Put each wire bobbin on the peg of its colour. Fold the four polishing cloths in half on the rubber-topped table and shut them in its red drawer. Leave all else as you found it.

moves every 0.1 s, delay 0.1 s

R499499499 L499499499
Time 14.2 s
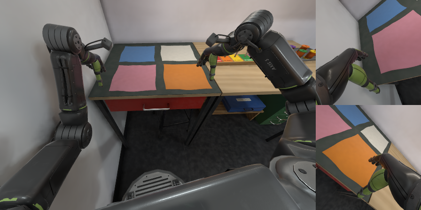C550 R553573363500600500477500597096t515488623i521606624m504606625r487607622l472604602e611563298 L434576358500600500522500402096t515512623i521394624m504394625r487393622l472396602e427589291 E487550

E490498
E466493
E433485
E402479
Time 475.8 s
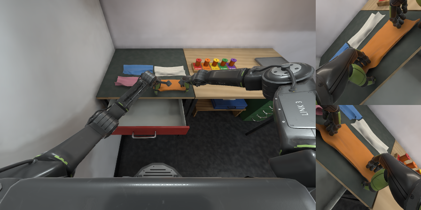C554 R544641387499600504476496597043t515518624i521576625m504576625r487577621l472578610e588553307 L498641385501600504474505403044t515482624i521424625m504424625r487424622l473422609e445599298 E500554

hold
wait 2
R499499499t501502500i500499500r500498500l500499500 Lt500498500i500501500r500506500l499506500
R499499500t501506500i500497500m500499500r500496500l500497500 L499499500t500493499i500504499m500502499
R499499500t500502500i500499500 L500499501t500489498i500506499m500503499
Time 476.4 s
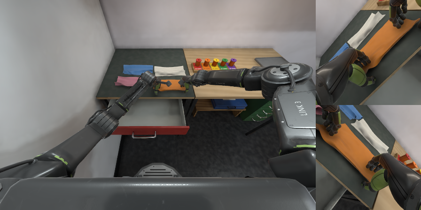C554 R544642387499600504476496597042t515519624i521576625m504576625r487576621l472578610e587553308 L498641385501600505474505403043t515482624i521425625m504424625r487427622l472425609e445600298 E500554

Rt500506499i500497500m500498500r500496500l500496500e500507500 Ll500502500
R499499499t500501500i500496500m500495500r500497500 L499499500t501490499i500505500m500504500r500502500l500502500
R500499500t500503500i500495500r500496500l500496500 L499499500t500501502i500502501m500503501
Ri500495500m500495500 L499498500m500503501
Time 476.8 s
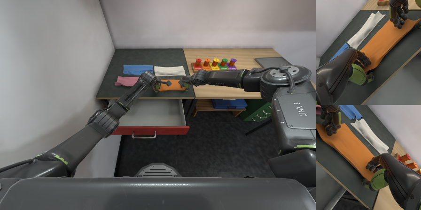C554 R544642387499600504476496597034t515524624i521572625m504573625r487571621l472573610e588555307 L498641386501600504474505403026t516470623i521431625m504428624r487430622l472429609e445599298 E500554

R498499500t500501500i500499500m500501500r500496500l500496500 L500498500t499503501i500502500m500504500r500502500l500502500
Rt500506499i500497499m500499500r500496500l500496500 L500499501i500501500m499500500r500505500l500505500
R499499500t500503500i500495500m500495500r500496500l500496500 Lt500494499i500503500m500501500
R499498500t500503500i500496500m500495500 L499499500t500498500i500503500m500504500r500502500l500502500
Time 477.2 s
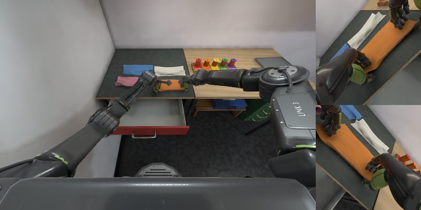C554 R544642388499600504476496597027t515527624i521568625m504571625r487567621l472569610e587555308 L499641387501600505474505403026t515473624i521433625m504431625r487434622l472432609e446598299 E500554

Rt500502501i500497501m500495500r500497500l500497500 L499499500t500498500i500501500m500501500r500502500l500502500
R499498500i500497500m500496500 Lt500494499i500504499m500503500r500502500l500503500
R499499500t500501500i500499500m500499500r500497500l500497500 L500499500t500501500i500501500m500500501r500504500l500504500
Rt500505499i500496499m500498500r500495500l500495500 Lt500496499i500503500m500502500
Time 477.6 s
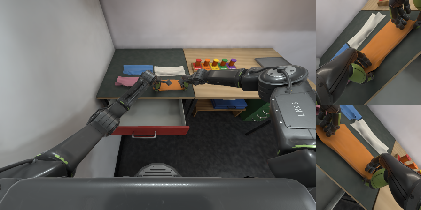C554 R544642389499600504476496597020t515529624i521564626m504565625r487564621l472566610e587555308 L499641387501600505474505403021t515470624i521435625m504433625r487437622l472435609e446598299 E500554

Rt500501500i500499500m500501500r500499500l500499500 Lt500501501m500504500r500499500l500499500
Rt500505499i500497500m500498500r500496500l500496500 Lt500497500i500501500m500501500r500501500l500501500
Rt501509498i500496499m500497499 Lt501492498i500504499m500502499r500502500l500502500
Rt501513496i499493498m500496499 Lt501487496i500507498m500504499r500504500l500504500
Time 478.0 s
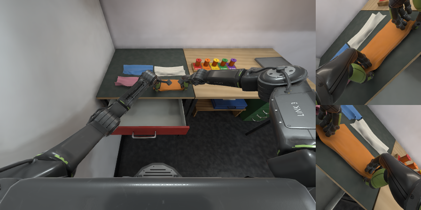C554 R544642389499600504476496597015t515533624i521561625m504563625r487560622l472562610e586555308 L499641388501600505474505403015t515467624i521438625m504436625r487439622l472437609e447598299 E500554

Rt500509497i500495498m500497499r500498500l501498499 Lt501490497i500505498m500503499
Rt499493502i500504501m500501501r500505500l501505499 Lt500496499i500502499
Rt499488503i500506502m500502501 Lt500501501i500501500
Rt499487504i500506502l500505500 Lt499503501i500500501
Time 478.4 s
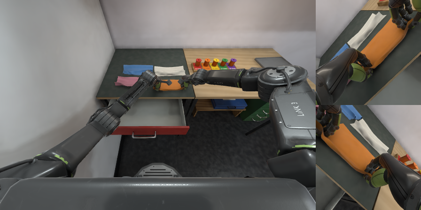C554 R544642389499600504476496597007t516538623i521559624m504561625r487560621l473562609e586555308 L499641387501600505474505403003t516458621i521441624m504439624r487442622l472440609e447598299 E500554

Rt500495501 Lt499504502i500499501m500499501r500501500l500501500
Rt500501500 Lt499504502m500500501
Lr500502500
Ri500499500 Ll500502500
Lm500501500r500502500
Lt500501500
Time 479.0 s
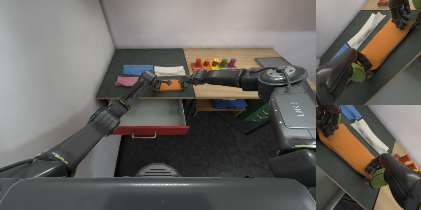C554 R544642389499600504476496597016t515531624i521563626m504562625r487563622l473565609e586555308 L499641387501600505474505403009t515463624i521441625m504439625r487443622l472441609e447598299 E500554

Rt500502500i500498500r500493500l500493500
Rt500507498i500495498m500498499 Lt500501500r500499500l500499500
Rt501513497i500493498m500496499 Lt500502500r500496500l500496500
Rt501512496i500493498 Lt500503500r500495500l500495500
Rt501509497 Lt501500500i500499500r500501500l500501500
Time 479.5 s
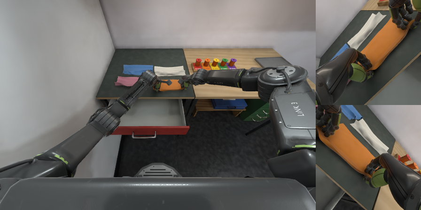C554 R544642389499600504476496597009t515535624i521559625m504561625r487557622l473559609e586555308 L499641387501600505474505403009t515464624i521441625m504440625r487444622l473442609e447598299 E500554

Rt500507497i500496498m500497499r500498500l500499500 Lt501493499i500501500m500501500
Rl500498500 Lt501487497i500504499m500502499
Ri499495499 Lt501486496i500506499m500503499
Li500505498m500503499
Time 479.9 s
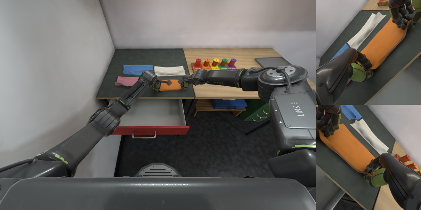C554 R544642389499600504476496597001t516541622i521556624m504559624r487555622l473558609e586555308 L499641387501600505474505403007t516462624i521441625m504440625r487444622l473442609e447598299 E500554

Lt501492497i500505498r500501500l500501500
Rt501508498 Li500506498m500502499
Rr500499500
Ri500495498m500497499l500499500
Rt501509497 Lm500502500
Ri500494498r500499500
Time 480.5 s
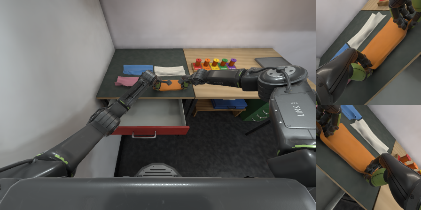C554 R544642389499600504476496597001t516541623i520556625m504558624r487553622l473555609e586555308 L499641388501600505474505403000t516457622i522442625m504442624r487445622l473443609e447598299 E500554

Rl500499500
Lr500501500l500501500
Lt501492497m500503499
R499498499 L499498499
R499497499 L499497499i499506498
R499495499501500500500 L498495499
R500493499 L498493500501500499500
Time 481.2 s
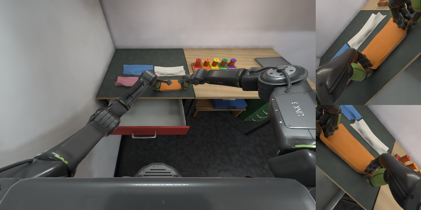C554 R544641389499600504476496597001t516541623i521556625m504558624r487553622l473554609e586555308 L499640387501600504474505403000t516457623i521442625m504443624r487446622l473444609e447598299 E500554

R500491499501500500500 L499491500
R499489498502500501500 L499490500502500500500
R499488499502500501500 L498488500502500500500
R499487499502500500500 L498487500502500499500
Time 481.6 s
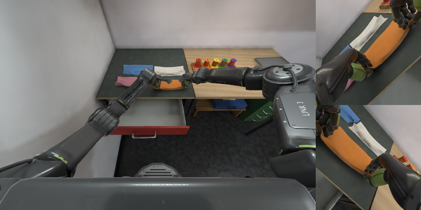C554 R544638389498600507476493597000t516541623i521556625m504558624r487553622l473554609e588553307 L499637388501600507474507404000t516457623i521442625m504443625r487446622l473444609e446598299 E500554

R499485500503500500500 L499486501503500499500
R499484500503500501500 L499485501503500499500
R499485500503500501500 L499484501502500499500
R499485499 L499484501503500499500
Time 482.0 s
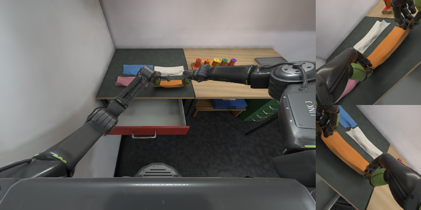C554 R544632390497599510476489597000t516541623i521556625m504557624r487553622l473554609e591551306 L499631389503599510474511404000t516457623i521442625m504443625r487446622l473444609e444597300 E500554

R499483499503500500500m501497500 L499484501503500499500
R499482499504500501500 L499483500503500499500
R499483499503500501500i500493498r500499500 L499482500503500499500e495495504
R499482499503500501500t501509497m500497499l500499500 L499483499503500499500
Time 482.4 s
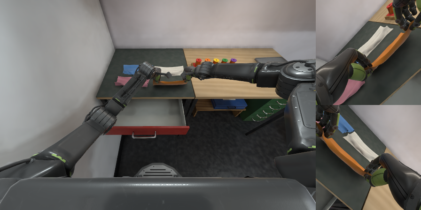C554 R544626390497599515476485596000t516541623i521556625m504557625r487553622l473554609e594549304 L499625390504599514475515404000t516457623i521442625m504443625r487446622l473444609e443597300 E500554

R499482498503500501500 L498483499503500499500
R499483496503500501500 L499482498504500499500
R499484495504500500500t501510496i499493497r500499500 L499483496504500499500
R499485493504500500500m500496498 L499486494503500499500
